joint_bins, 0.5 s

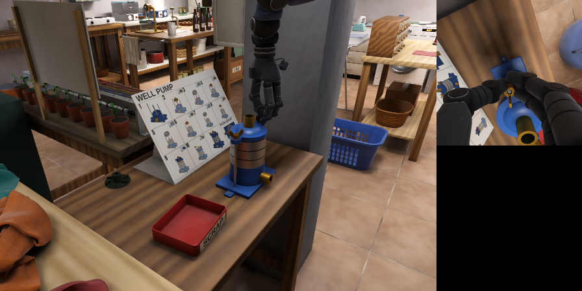R joints 26 133 -42 108 -71 35 -15, 313 -831 197, -4 3 -100, -21 98 4, 1, tips 0 -12 175, 15 4 174, -15 18 180. Torso joints 465. Base. Camera 682 -1 554, -23 -86 -46, -97 26 -1

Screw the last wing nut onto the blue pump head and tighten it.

128 128 128 128 128 128 128 46 128 114 131 128 146 132 128 138 129 128 128 128 128
